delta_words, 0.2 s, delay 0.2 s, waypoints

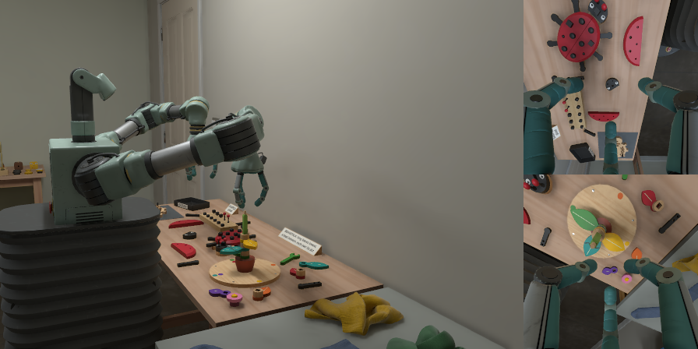R -41 308 1341, 0 100 0, 50 0 -87, 41, tips 0 -29 146, 25 14 147, -25 14 146. L -230 283 1670, 0 100 0, -53 0 -85, 81, tips 0 48 147, 42 -24 146, -42 -24 147. Base. Camera 549, 0 17 99, 100 -1 0

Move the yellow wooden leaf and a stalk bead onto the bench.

R left 10 down 60 away 40 tipaway 0 open 1t500500500i501501500m500500501 L away 1 tipaway 0 open 1t500500500i500500500m500500500 B500500500
